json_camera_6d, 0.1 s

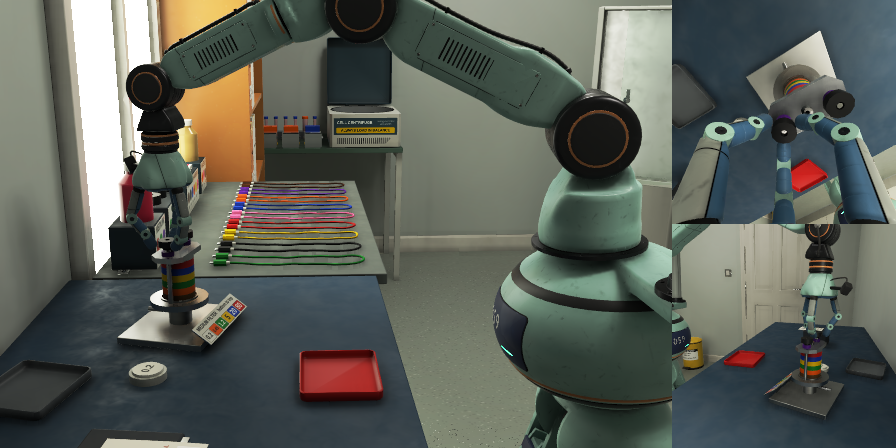R -281 25 1208, 0 96 27, 95 -9 30, 31, tips 0 -24 147, 20 12 147, -21 12 147. Base. Camera 516, 0 -96 -26
{"arm": {"position": [-0.281, 0.025, 1.208], "rotation": [-0.308, -0.257, 0.916, 0.951, -0.086, 0.296], "gripper": 0.031, "thumb": [0.000, -0.024, 0.147], "index": [0.020, 0.012, 0.147], "middle": [-0.021, 0.012, 0.147]}, "base": [0.000, 0.000, 0.000]}

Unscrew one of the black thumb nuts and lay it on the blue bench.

{"arm": {"position": [-0.281, 0.025, 1.208], "rotation": [-0.309, -0.257, 0.916, 0.951, -0.087, 0.297], "gripper": 0.012, "thumb": [0.000, -0.018, 0.147], "index": [0.015, 0.009, 0.147], "middle": [-0.016, 0.009, 0.147]}, "base": [0.000, 0.000, 0.000]}
